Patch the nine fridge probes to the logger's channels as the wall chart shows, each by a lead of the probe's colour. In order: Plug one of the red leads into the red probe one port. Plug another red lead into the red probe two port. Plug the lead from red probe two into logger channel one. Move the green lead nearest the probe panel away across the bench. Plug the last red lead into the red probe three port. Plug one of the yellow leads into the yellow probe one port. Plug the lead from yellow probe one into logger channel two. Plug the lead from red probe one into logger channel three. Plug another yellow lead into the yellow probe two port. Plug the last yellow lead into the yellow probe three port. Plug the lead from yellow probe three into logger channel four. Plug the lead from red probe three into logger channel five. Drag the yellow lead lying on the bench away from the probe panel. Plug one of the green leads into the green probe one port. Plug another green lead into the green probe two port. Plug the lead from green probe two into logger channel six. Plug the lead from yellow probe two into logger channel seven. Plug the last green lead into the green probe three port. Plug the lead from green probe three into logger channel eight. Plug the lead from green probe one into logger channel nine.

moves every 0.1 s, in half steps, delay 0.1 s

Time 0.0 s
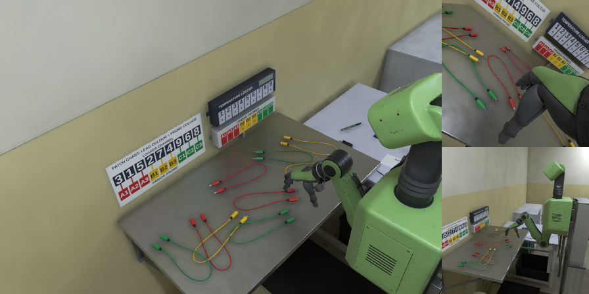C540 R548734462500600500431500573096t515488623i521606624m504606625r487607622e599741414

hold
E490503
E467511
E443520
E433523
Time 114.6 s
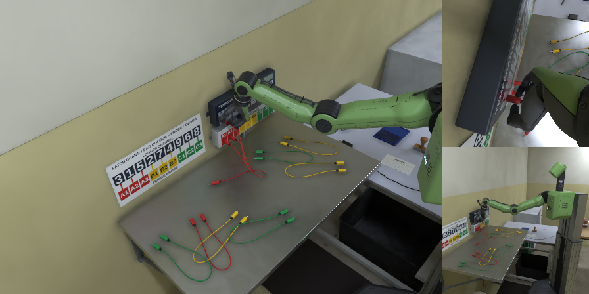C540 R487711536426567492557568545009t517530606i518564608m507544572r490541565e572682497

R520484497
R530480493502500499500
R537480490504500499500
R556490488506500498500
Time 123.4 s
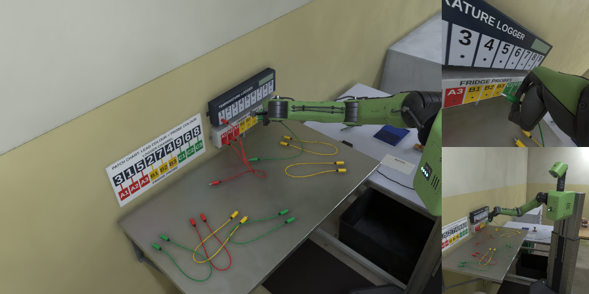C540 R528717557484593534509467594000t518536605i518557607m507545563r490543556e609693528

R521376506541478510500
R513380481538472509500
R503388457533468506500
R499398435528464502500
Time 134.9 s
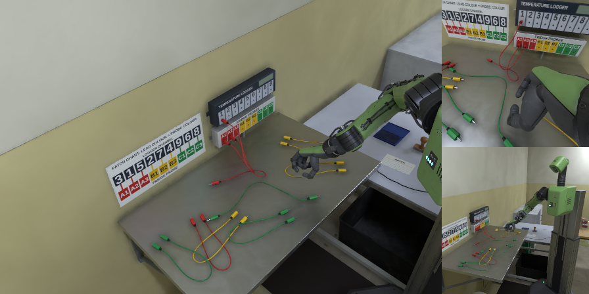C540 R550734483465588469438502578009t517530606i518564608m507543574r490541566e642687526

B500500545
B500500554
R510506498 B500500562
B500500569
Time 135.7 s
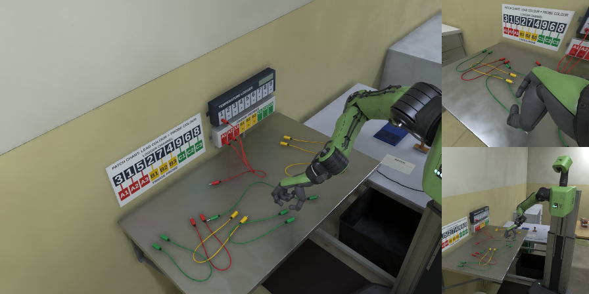C540 R532734442478588459413502550009t517530606i518564608m507543574r490541566e602688515

B499500582
B499500579
B500500576
B501500572
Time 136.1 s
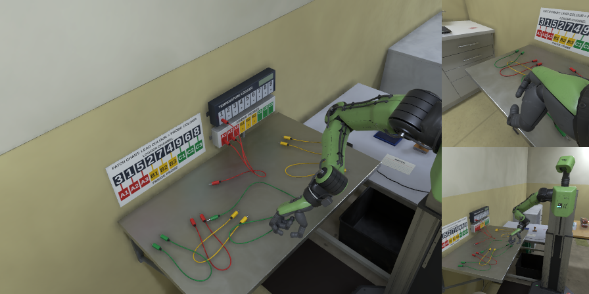C540 R530735415488588455404502529009t517530606i518564608m507543574r490541566e581690500

B501500565
B501500557
B500500548
B500500538
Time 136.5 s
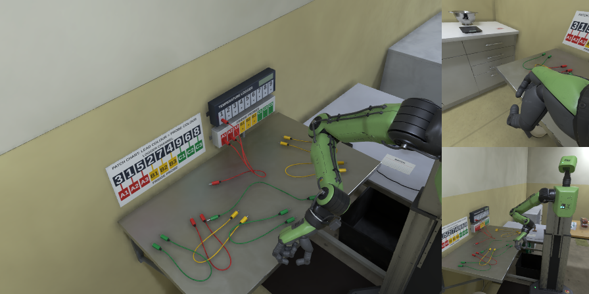C540 R532735394496588453401502512009t517530606i518564608m507543574r490541566e568690488

B500500527
R501500503 B500500516
B501500505
B509500491
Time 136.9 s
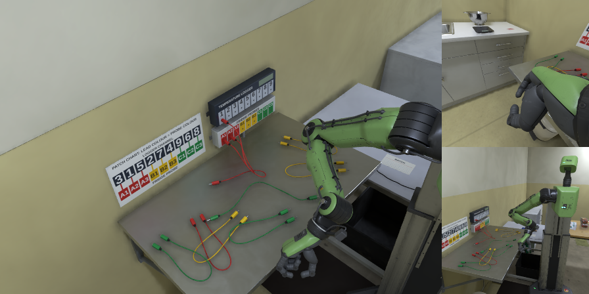C540 R533735388499588453400502506009t517530606i518564608m507543574r490541566e563689483

B523500475
R498500499 B539499459
B551498447
B559497439
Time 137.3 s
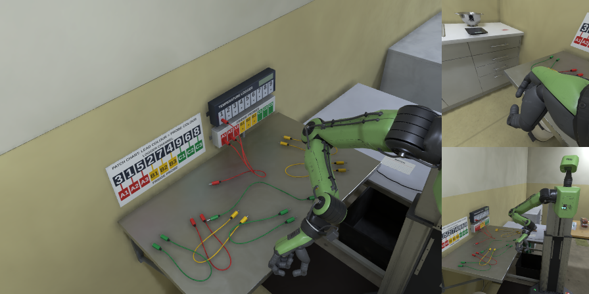C540 R522734389494588454401502516009t517530606i518564608m507543574r490541566e561688481

B561497438
R501500503500502500500 B560497439
B554497445
B545498455
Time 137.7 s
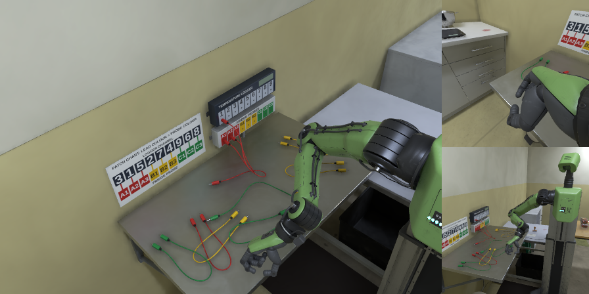C540 R503735393486589456406502534009t517530606i518564608m507543574r490541566e559688476

B531499470
B516500485
R506496501
hold
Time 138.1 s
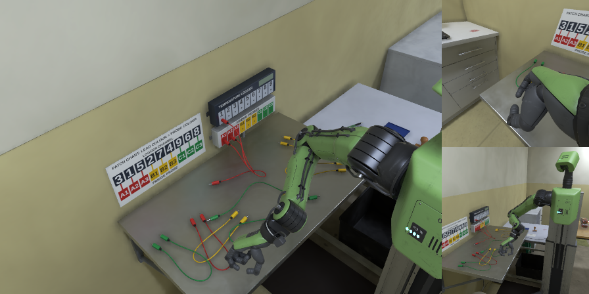C540 R497735394483589457408502540009t517530606i518564608m507543574r490541566e557689474

hold
hold
hold
hold
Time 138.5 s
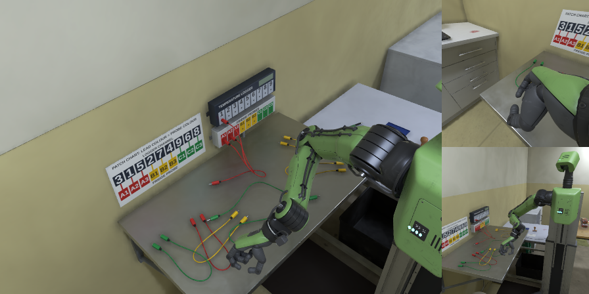C540 R497735394483588456408502540009t517530606i518564608m507543574r490541566e557689474

hold
hold
hold
hold
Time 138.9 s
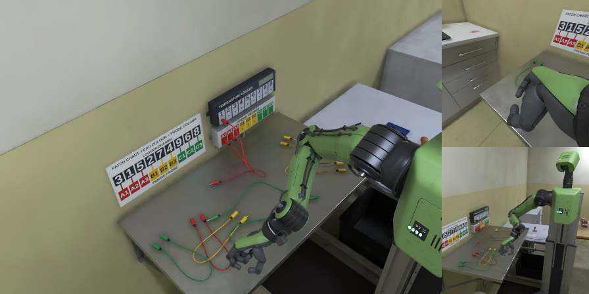C540 R497735394483588456408502540009t517530606i518564608m507543574r490541566e557689474

R490500508498512500500
R479500518496524499500
R468500529494538499500
R463498536492548498500
